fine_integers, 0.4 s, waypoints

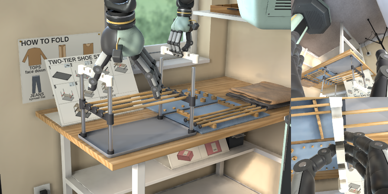R 268 -481 319, 6 3 -100, 82 57 7, 8, tips 0 -12 144, 23 13 146, 0 13 146, -23 13 146. L 460 361 404, -4 -26 -97, 99 -14 0, 126, tips 0 76 145, 23 -74 147, 0 -74 147, -23 -74 147. Base. Camera 419 1316 666, 0 -96 -29, -100 0 1
26811,-48130,31945,14316,27514,884,767,0,-1226,14433,2303,1291,14648,0,1311,14622,-2303,1297,14648,46045,36128,40449,22353,19335,-3008,12610,0,7573,14487,2303,-7403,14656,0,-7403,14656,-2303,-7403,14656,0,0,0

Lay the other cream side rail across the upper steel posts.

27861,-45246,32196,14328,27533,966,0,0,1491,12921,2303,-580,13769,0,-374,13856,-2303,-573,13768,46037,36099,40466,22350,19331,-3011,12610,0,7573,14487,2303,-7403,14656,0,-7403,14656,-2303,-7403,14656,22,-69,0
